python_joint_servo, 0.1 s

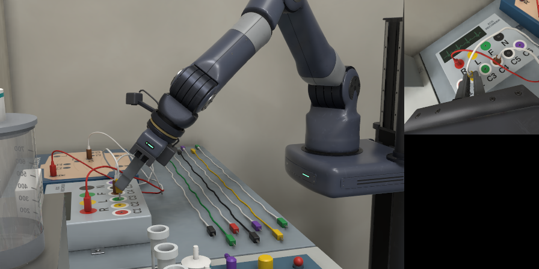R joints -35 55 64 -44 46 83, 648 278 963, 58 -21 -79, -34 -94 0, 11. Torso joints 540. Base. Camera 718 1205 1237, -23 -95 -20, -97 24 -2
arm.servo_j([-0.615, 0.957, 1.118, -0.772, 0.808, 1.440])
arm.gripper.move(0.011)
torso.move(0.540)
base.move(0.000, 0.000, 0.000)

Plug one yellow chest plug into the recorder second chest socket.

arm.servo_j([-0.614, 0.968, 1.117, -0.778, 0.802, 1.450])
arm.gripper.move(0.000)
